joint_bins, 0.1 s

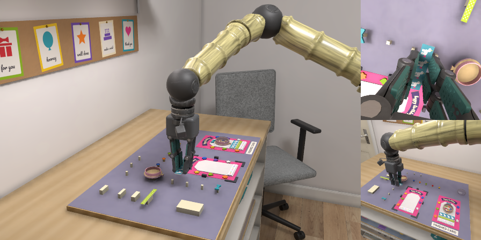R joints 117 9 66 94 117 70 -14, 695 159 76, 1 0 -100, 100 -2 1, 18. Torso joints 540. Camera 395 978 498, 33 -89 -31, -94 -35 -1

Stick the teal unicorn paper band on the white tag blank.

131 136 127 140 126 126 132 34 128
